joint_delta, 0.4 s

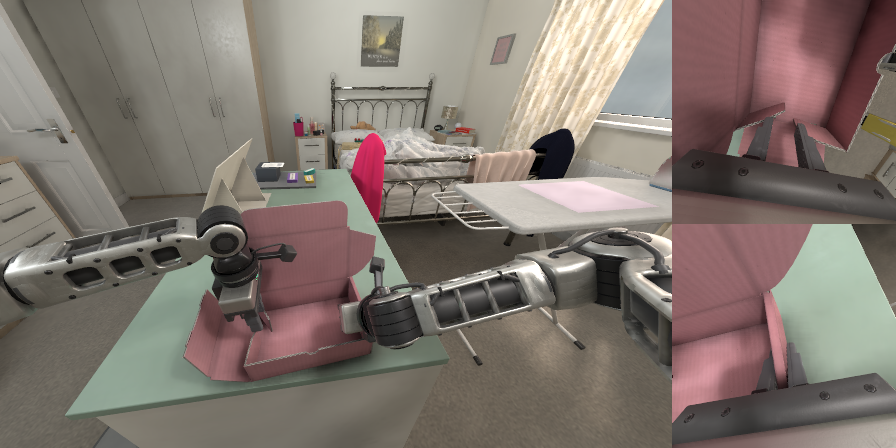R joints 78 39 -106 124 26 -76 96, 440 -106 29, 65 5 -76, 7 -100 -1, 10. L joints 81 35 -86 105 81 -87 -17, 424 103 72, 4 -5 -100, -100 -5 -4, 31. Torso joints 365. Base. Head -8 32. Camera 124 -12 461, 84 -12 -53, -14 -99 0

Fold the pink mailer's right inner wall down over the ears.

R484483478473465479503515 L491493492483507498491501 T497 B500500500
